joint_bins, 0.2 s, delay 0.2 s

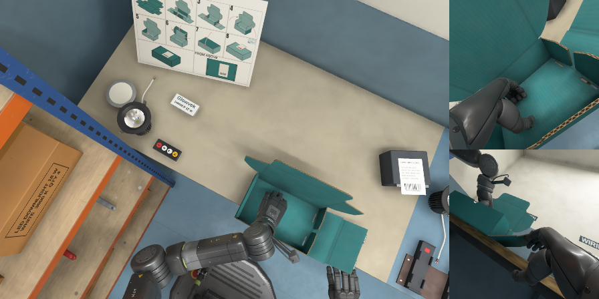R joints -14 27 -17 88 -1 40 21, 400 -178 764, 79 46 -41, 35 21 91, 60, tips 15 9 124, 21 84 125, 4 84 125, -13 85 121, -28 87 109. L joints 25 17 -44 104 5 -80 43, 462 68 777, 1 -1 -100, -100 8 -1, 45, tips 17 -18 124, 21 -78 125, 4 -78 125, -13 -79 122, -27 -81 109. Torso joints 300. Base. Camera 367 205 1762, 20 10 -97, 48 -88 1

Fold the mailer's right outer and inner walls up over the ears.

139 152 114 149 137 93 152 177 128 127 128 128 129 128 128 128 128 128 128 128 128 128 128 128 128 128 128 128 128 128 143 127 129 127 128 128 128 129 127 128 128 128 128 128 128 128 128 128 128 128
